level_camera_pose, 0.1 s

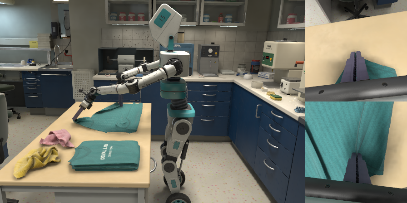R -272 623 2153, -1 100 0, -89 -1 45, 3. L -554 603 1724, -61 79 0, 0 0 100, 3. Base. Camera 1442, 0 26 97, 100 -2 0
R432656788499600500411499545003 L361651681439579500500500600003 B500500500

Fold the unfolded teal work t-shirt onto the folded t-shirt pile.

R431654789492600500410493542000 L361651681439579500500500600000
